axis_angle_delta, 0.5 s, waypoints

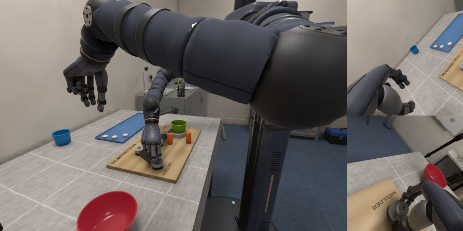R 381 75 802, 0 0 -100, -6 100 0, 22, tips 15 28 124, 24 65 125, 6 65 125, -10 41 57, -22 41 52. L 520 241 1074, 10 -9 -99, -76 64 -14, 35, tips 15 -21 125, 24 -72 126, 6 -72 126, -10 -40 66, -21 -39 60. Base. Camera 320 685 1185, -2 -95 -32, -100 2 -2

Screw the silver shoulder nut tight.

right position: 0.1 0.1 0.0; rotation: 0.00 0.00 -1.00 53.5; gripper: 0.7; thumb: 0.2 1.7 -0.5; index: -0.2 -1.0 -0.3; middle: 0.0 -1.0 -0.4; ring: 0.0 0.1 -0.1; little: 0.0 0.0 -0.1
left position: 0.0 -0.1 0.1; rotation: 0.84 -0.54 0.10 0.1; thumb: 0.0 0.1 0.0; index: 0.0 0.0 0.0; middle: 0.0 0.0 0.0; ring: 0.0 -0.1 0.0; little: 0.0 0.0 0.0
